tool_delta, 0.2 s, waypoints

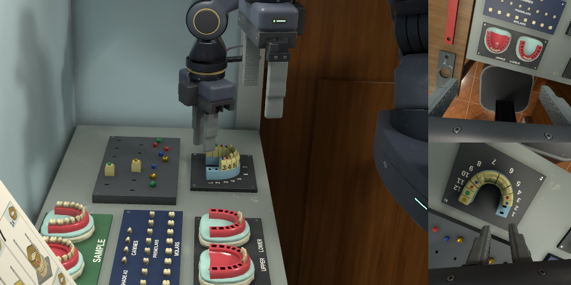R 2 501 1149, 1 100 0, 53 0 -85, 23. L 73 305 867, 0 100 0, -19 0 98, 110. Base. Camera 580, 2 40 92, 100 -4 0

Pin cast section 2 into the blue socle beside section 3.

R467480498500500461500 L501500500 B500500500
